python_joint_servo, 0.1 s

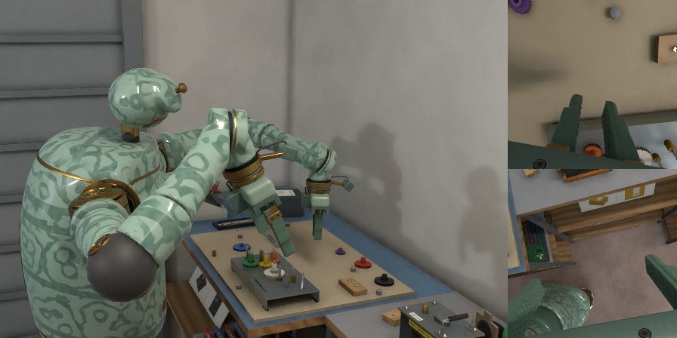R joints 112 75 -61 131 146 -122 81, 399 -293 316, 39 14 -91, 34 -94 0, 110. L joints 114 45 -109 94 128 -96 75, 538 257 119, 0 -1 -100, 0 -100 0, 23. Torso joints 270. Base. Camera 361 -1271 680, 0 97 -24, 100 0 0
right.servo_j([1.947, 1.306, -1.065, 2.284, 2.545, -2.133, 1.418])
right.gripper.move(0.110)
left.servo_j([1.982, 0.787, -1.903, 1.633, 2.235, -1.670, 1.313])
left.gripper.move(0.023)
torso.move(0.270)
base.move(0.000, 0.000, 0.000)

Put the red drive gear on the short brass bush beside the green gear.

right.servo_j([1.946, 1.306, -1.065, 2.283, 2.545, -2.132, 1.417])
left.servo_j([1.920, 0.692, -1.869, 1.380, 2.243, -1.683, 1.171])
